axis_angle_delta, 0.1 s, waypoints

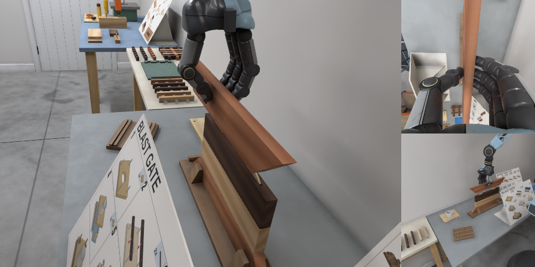R 554 319 1090, 11 3 -99, 97 20 12, 14, tips 0 -20 176, 30 17 178, 0 17 178, -30 18 178. Camera 454 -214 1305, 12 86 -50, 99 -10 8

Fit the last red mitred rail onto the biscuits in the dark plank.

position: 2.8 -0.8 -1.8; rotation: 0.18 -0.92 0.35 0.9; gripper: 0.0; thumb: 0.0 2.9 -1.4; index: 0.0 -1.4 -0.5; middle: 0.0 -1.5 -0.6; ring: 0.0 -1.4 -0.6
